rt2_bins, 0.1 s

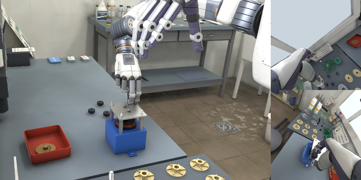R 483 -228 138, 0 -1 -100, 19 98 -1, 26, tips 14 27 124, 24 68 126, 6 68 125, -10 41 57, -22 41 51. L 571 116 391, 0 0 -100, -100 0 0, 96, tips 15 12 123, 21 -106 124, 4 -106 125, -13 -107 122, -28 -104 102. Base. Camera 819 528 505, -39 -84 -38, -92 39 6

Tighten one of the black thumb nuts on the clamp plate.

0 128 128 129 127 127 168 173 128 128 128 129 127 128 128 128 128 128 128 128 128 128 128 128 128 128 128 128 128 0 128 128 128 128 128 128 128 128 128 128 128 128 128 128 128 128 128 128
